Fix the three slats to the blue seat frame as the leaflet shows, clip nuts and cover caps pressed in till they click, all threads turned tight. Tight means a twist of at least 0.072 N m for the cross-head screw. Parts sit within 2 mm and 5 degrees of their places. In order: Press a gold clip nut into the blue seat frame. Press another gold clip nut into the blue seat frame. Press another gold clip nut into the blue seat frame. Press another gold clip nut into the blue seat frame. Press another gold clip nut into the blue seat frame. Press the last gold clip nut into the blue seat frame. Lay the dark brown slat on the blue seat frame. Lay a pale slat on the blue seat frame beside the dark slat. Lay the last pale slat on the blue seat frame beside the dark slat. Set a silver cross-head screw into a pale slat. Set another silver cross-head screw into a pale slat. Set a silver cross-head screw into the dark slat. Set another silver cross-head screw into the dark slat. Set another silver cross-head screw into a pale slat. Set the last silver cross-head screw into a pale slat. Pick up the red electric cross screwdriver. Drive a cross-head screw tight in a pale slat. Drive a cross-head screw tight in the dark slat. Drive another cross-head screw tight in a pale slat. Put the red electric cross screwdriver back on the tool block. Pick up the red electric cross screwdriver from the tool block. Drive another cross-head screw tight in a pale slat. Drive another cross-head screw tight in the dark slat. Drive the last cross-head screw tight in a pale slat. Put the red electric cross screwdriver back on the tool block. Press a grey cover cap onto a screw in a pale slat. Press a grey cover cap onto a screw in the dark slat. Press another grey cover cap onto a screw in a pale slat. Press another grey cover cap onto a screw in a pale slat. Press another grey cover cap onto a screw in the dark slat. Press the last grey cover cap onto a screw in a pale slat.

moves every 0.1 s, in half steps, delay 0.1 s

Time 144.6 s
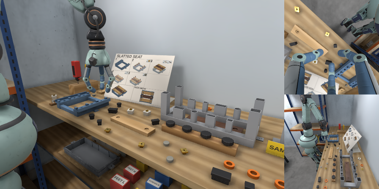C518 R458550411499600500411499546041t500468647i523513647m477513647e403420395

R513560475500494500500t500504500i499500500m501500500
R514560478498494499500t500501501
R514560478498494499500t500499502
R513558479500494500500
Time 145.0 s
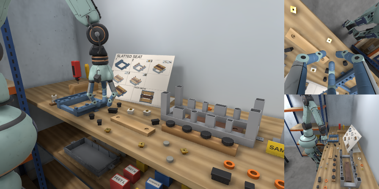C518 R461564405499600500409500541032t500475647i521512647m480512647e418427397

R512558481501496498500
R507554486m499500500
R505546491500498500500
R502526496
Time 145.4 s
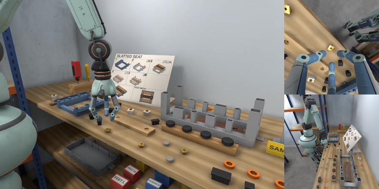C518 R463575402500600500408500539034t500475647i522513647m479513647e426432397

hold
hold
hold
R500516500
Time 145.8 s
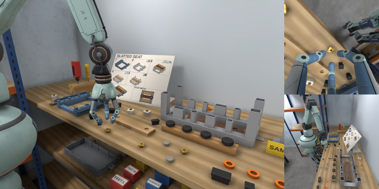C518 R463577402500600500408500539034t500475647i522513647m478512647e429434398

R499532497
R499542497500498500500
R498544499
R498536499
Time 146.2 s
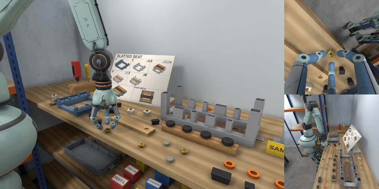C518 R463584401499600500408499538034t500475647i522513647m478512647e433438399

R500522500
R500510500
hold
hold
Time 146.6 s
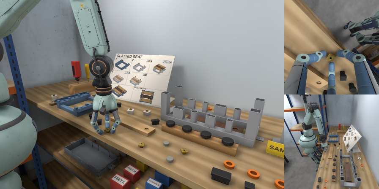C518 R463588401500600500408500538034t500475647i522513647m478512647e437442400

R500498500
R500494500t500506500i495497500m505497500
Rt500504499i498499499m502499499
Rt500505498i493496497m507496497
Rt500505500i495497500m504498500
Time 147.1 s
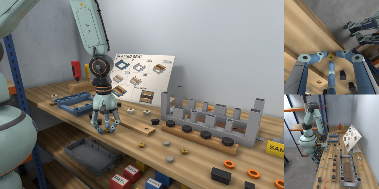C518 R463587401500600500408500538027t500479646i519511646m481511646e436441400

Rt500503501i497498501
Rt500498501i501501501m499501501
Rt500501498i496498497m504498497
R500502500t500505497i492496495m508496495
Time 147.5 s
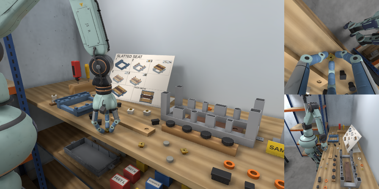C518 R463587401500600500408500538024t500480647i517510647m483510647e436441399

Rt500507497i491495495m509495495
R500498500
R500482500
R496462503
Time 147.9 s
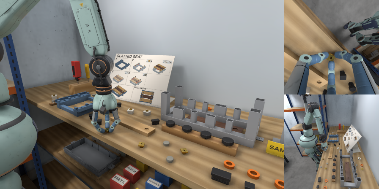C518 R463586401500600500408500538020t500482645i516509645m484508645e435440399

R487436513500502500500
R474422525500504500500
R457432541500504500500
R441450555500506500500
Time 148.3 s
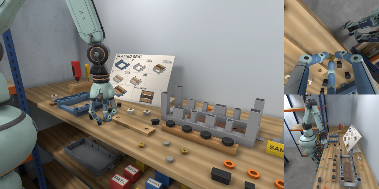C518 R459573405500600500408500540020t500482645i516509645m484508645e421429399

R428472571500508500500
R415484583499508502500
R410494589499508502500
R410500589502510501500i491497496m509497497
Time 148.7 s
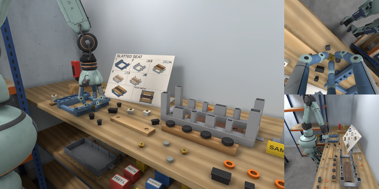C518 R445567419500600499410501544020t500482645i516509645m484508645e411425404

R408502588502510501500
R408500588501510503500
R408500588501510503500t500504498m509497496
R407500590502510501500
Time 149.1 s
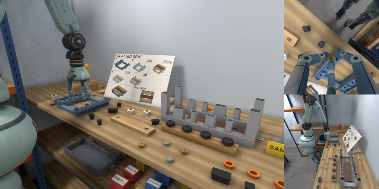C518 R423567440500600499414501551020t500483645i516509645m484509646e399424415

R409502591502510501500
R408502593502510501500
R409504591501510503500m509498496
R411506587501508503500
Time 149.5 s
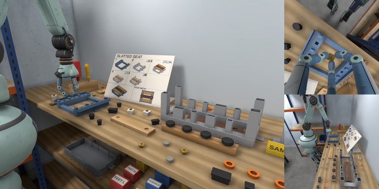C518 R406567457501600499418501557020t500482645i516509645m484509645e393426421

R426514570501508503500
R446524553502506501500
R468534533i491497496
R484538519
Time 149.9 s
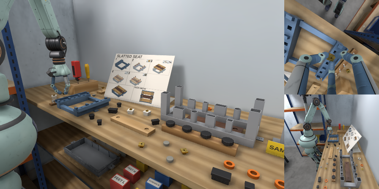C518 R390570473501600499421501561020t500483645i516509645m484509645e386432434

R495526506
R499510502
R500502500502502501500
R500500500
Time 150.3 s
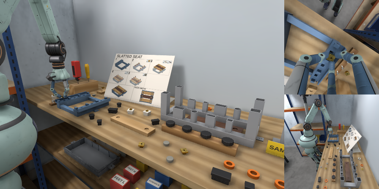C518 R389575475500600500421500562020t500483645i516509645m484509645e386434437

R500502500
R500512500500504500500
R501522498500508500500
R503522499i491498496
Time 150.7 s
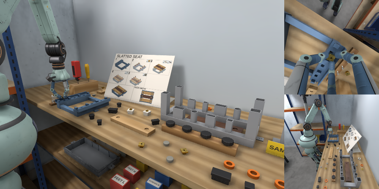C518 R388577474500600500423500564020t500483645i516509645m484509645e386435438

R502514501500502500500m510497495
R500506500
Rt500503499i493498497m507498497
Rt500501500i497499499m502499499
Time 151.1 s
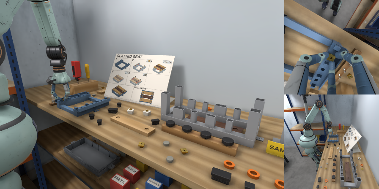C518 R389579474500600500424500565020t500483645i516510645m485509645e386437440

Rt500499500i501500500m499500500
Rt500497500i502501500m497501500
Rm498501500
hold
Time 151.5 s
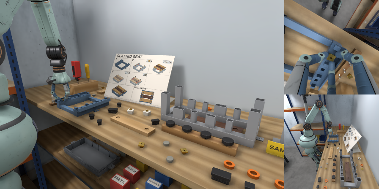C518 R389579474500600500424500565024t500480645i518510646m483510645e386437440

hold
hold
R500498500
R500496500
R500492500t500502501i498499501m502499501
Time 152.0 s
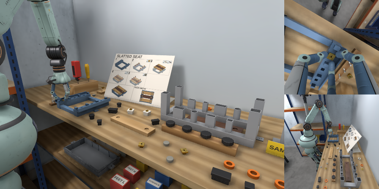C518 R389579474500600500424500565026t500479645i518511645m482510645e386436439

R500486500
R501484498t500502501m502499501
R501488498t500504500i496498500m503498500
Rt500504500i496498500m504498500
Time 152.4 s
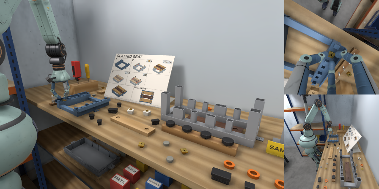C518 R389576474500600500424500565021t500482646i516509646m484509646e386434437

Rt500502499i497498499m503499499
Rt500505498i493496497m507496497
Rt500501500i499499499m501499499
Rt500503499i496497498m504497498
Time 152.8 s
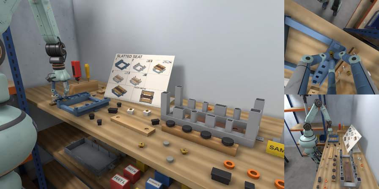C518 R389576474500600500424500565009t500487645i511506645m489506645e386434437

R500502500t500505498i494496497m506496497
R500504500t500499501i501500501m499501501
R500506500t500501500i498499500m501499500
R500508500t500497501i503502502m497502502
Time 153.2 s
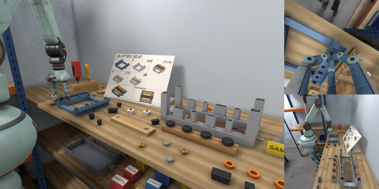C518 R389576474500600500424500565005t500488645i509505644m491505644e386435437

R500512500t500498501i503502502m497502502
R500516500
R500516500
R501518498i503502502m497502502
